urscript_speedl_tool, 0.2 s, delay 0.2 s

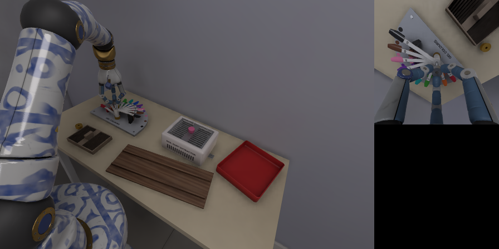R -277 461 691, 1 100 0, -97 1 24, 18, tips 0 -16 147, 15 9 146, -15 9 146. Base. Camera 1323, 6 64 77, 100 -9 0

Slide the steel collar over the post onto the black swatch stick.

speedl(in_tool([0.007, -0.006, 0.022, 0.00, 0.00, 0.00]), a=5)
rq_move(248)
set_thumb([0.000, 0.000, 0.000])
set_index([0.000, 0.000, 0.000])
set_middle([0.000, 0.000, 0.000])
set_base([0.000, 0.000, 0.00])
